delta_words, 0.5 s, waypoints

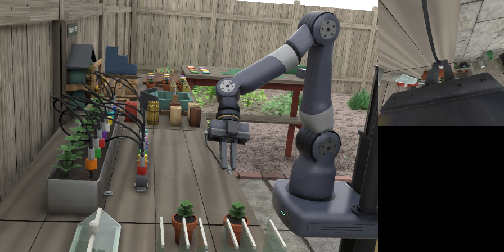R 135 390 1068, 3 78 -62, 98 10 16, 15. Base. Camera 472, 2 26 97, 100 -7 0

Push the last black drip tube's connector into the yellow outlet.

R left 57 up 19 away 33 tipaway 18 ccw 17 tipleft 18 close 15 B500500500
